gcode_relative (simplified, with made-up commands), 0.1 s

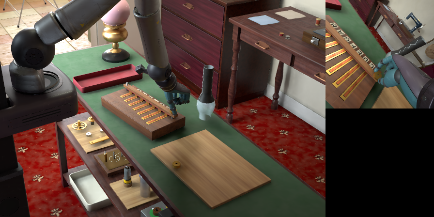R 546 5 83, 0 0 -100, 93 36 0, 0, tips 1 35 124, 28 57 125, 6 44 73, -10 41 65, -21 40 59. Base. Camera -311 -1161 940, 49 71 -51, 83 -56 2

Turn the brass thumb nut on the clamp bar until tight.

G4 P0
